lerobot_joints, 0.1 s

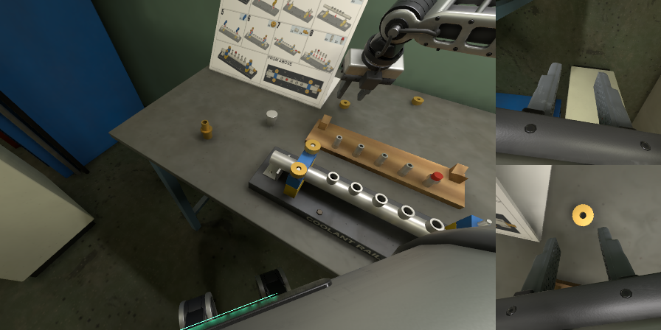R joints 107 74 -113 101 -104 70 57, 480 -424 65, 32 -14 -94, -44 -90 -2, 43. L joints 110 73 -82 116 -78 110 -101, 362 332 216, 8 6 -99, -56 83 0, 37. Torso joints 322. Base. Head -17 54. Camera 110 -22 386, 57 -18 -80, -30 -95 0
{"right_j1.pos": 106.6, "right_j2.pos": 74.0, "right_j3.pos": -112.7, "right_j4.pos": 101.4, "right_j5.pos": -103.6, "right_j6.pos": 69.8, "right_j7.pos": 56.8, "right_grip.pos": 39, "left_j1.pos": 109.8, "left_j2.pos": 73.2, "left_j3.pos": -82.1, "left_j4.pos": 116.3, "left_j5.pos": -78.3, "left_j6.pos": 110.2, "left_j7.pos": -101.1, "left_grip.pos": 34, "t1.pos": 322.3, "forward.pos": 0.0, "left.pos": 0.0, "turn_left.pos": 0.0, "pan.pos": -17.4, "tilt.pos": 53.5}

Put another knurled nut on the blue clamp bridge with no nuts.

{"right_j1.pos": 104.2, "right_j2.pos": 73.9, "right_j3.pos": -113.2, "right_j4.pos": 97.7, "right_j5.pos": -104.5, "right_j6.pos": 64.3, "right_j7.pos": 49.3, "right_grip.pos": 39, "left_j1.pos": 109.8, "left_j2.pos": 73.2, "left_j3.pos": -82.1, "left_j4.pos": 116.2, "left_j5.pos": -78.3, "left_j6.pos": 110.2, "left_j7.pos": -101.1, "left_grip.pos": 34, "t1.pos": 322.3, "forward.pos": 0.0, "left.pos": 0.0, "turn_left.pos": 0.0, "pan.pos": -17.5, "tilt.pos": 53.5}
